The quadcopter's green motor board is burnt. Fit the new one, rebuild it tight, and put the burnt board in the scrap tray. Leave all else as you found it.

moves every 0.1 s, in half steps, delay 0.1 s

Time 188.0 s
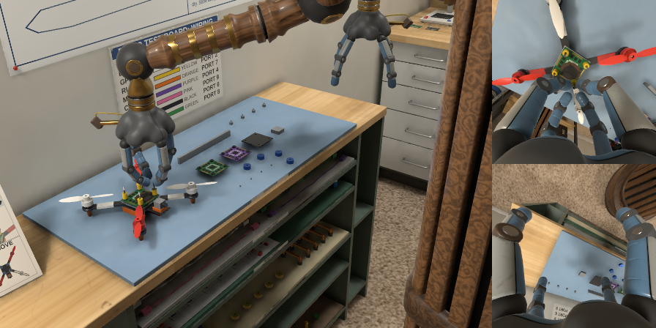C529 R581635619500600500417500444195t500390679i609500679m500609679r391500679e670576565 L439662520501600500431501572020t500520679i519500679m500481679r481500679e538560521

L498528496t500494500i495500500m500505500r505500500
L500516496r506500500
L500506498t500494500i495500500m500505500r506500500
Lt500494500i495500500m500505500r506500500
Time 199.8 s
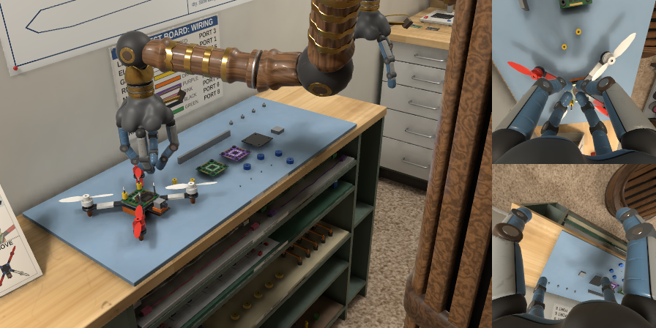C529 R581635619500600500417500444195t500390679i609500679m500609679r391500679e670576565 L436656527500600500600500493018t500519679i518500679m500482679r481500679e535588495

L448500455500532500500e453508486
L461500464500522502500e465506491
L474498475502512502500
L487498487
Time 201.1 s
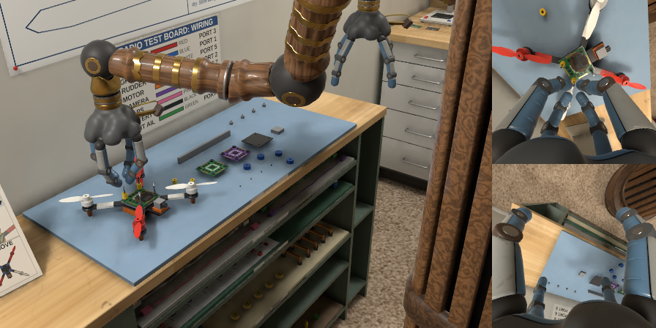C529 R581635619500600500417500444195t500390679i609500679m500609679r391500679e670576565 L422658516500600500594500467019t500519679i519500679m500481679r481500679e523591490

L500538496
L498538496t500497500i497500500m500503500r503500500
L500528498t500494500i495500500m500505500r505500500
L500516498i494500500m500505500r506500500
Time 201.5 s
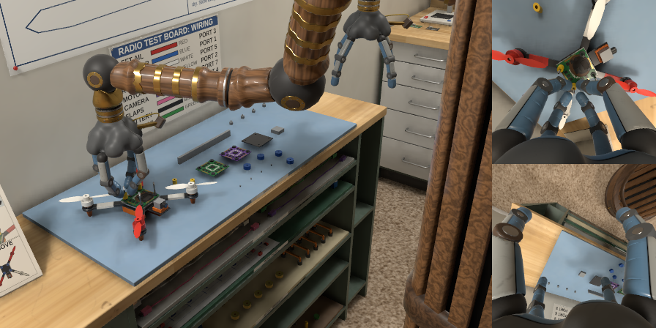C529 R581635619500600500417500444195t500390679i609500679m500609679r391500679e670576565 L422666516501600500594499467017t500518679i518500679m500482679r482500679e522592488

L500506498t500494500i494500500m500506500r506500500
Lt500494500i494500500m500506500r506500500
Lt500498499i497500498m500503498r503500498
Lt500496496i492500495m500507495r508500495
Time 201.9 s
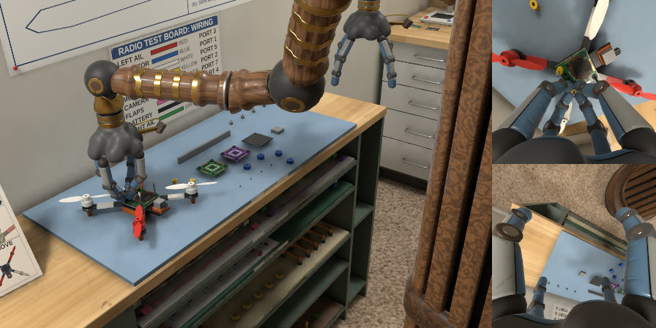C529 R581635619500600500417500444195t500390679i609500679m500609679r391500679e670576565 L422667516500600500594500467008t500513680i514500680m500486680r486500680e522592488

Lt500493494i488500492m500512492r512500492
Li489500493m500511493r511500493
Lt500494497i491500495m500508495r509500495
hold
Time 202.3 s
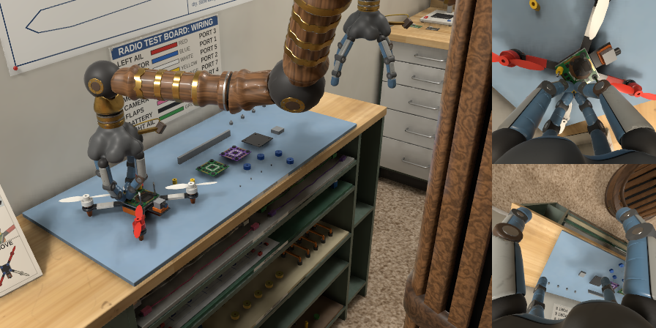C529 R581635619500600500417500444195t500390679i609500679m500609679r391500679e670576565 L422668516500600500594500467006t500513678i513500679m500487679r487500679e522592488

L500498498m500508496
L500496498
L500490498
L500482498
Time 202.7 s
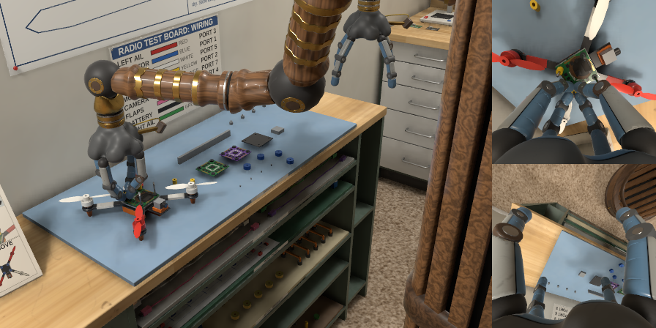C529 R581635619500600500417500444195t500390679i609500679m500609679r391500679e670576565 L422667516500600500594500467007t500513679i513500679m500486679r487500679e522592488

L500474498
L500462496e499488516
L502452500
L511456515500502500500
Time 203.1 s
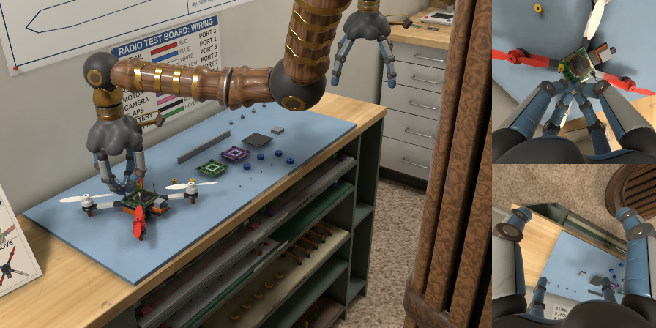C529 R581635619500600500417500444195t500390679i609500679m500609679r391500679e670576565 L422662516500600501594500467007t500513679i513500679m500486679r487500679e523591489

L523470532498504500500t500494496i489500494m500510494r510500494
L535486555498512500500t500493496i488500493m500511494r512500494
L546498571500522500500t500495497i491499495m500508495r508501495
L551506577500536498500m499508496e519494510
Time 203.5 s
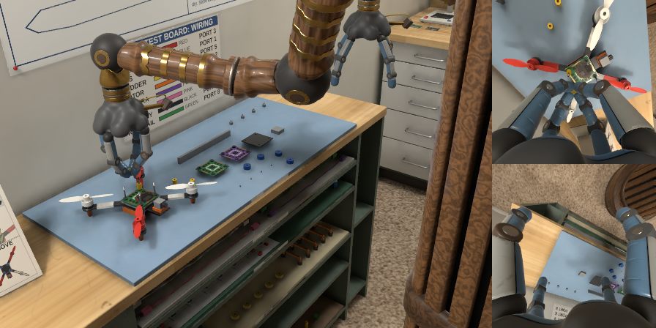C529 R581635619500600500417500444195t500390679i609500679m500609679r391500679e670576565 L427655524500600500593500463006t500513678i513500679m500487678r487500679e526590492

L555510581500546498500e515494509
L553522579502554500500r509500495e510498503
L549536575502558500500t500494497i490500494m500510495r511500495e504502498
L544544566502554500500t500493496i488500493m500511494r512500494e498500500
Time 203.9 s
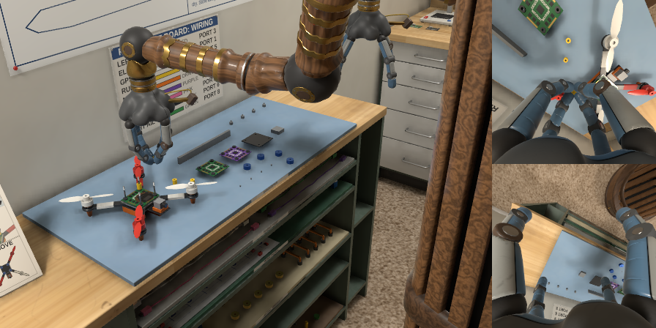C529 R581635619500600500417500444195t500390679i609500679m500609679r391500679e670576565 L439658542500600500575500434007t500513678i513500679m500486679r487500679e530590492

L539548560502546500500m500512493e496498504
L532552545502534498500r512500493
L521552530502524498500
L509544513502512500500m500511494
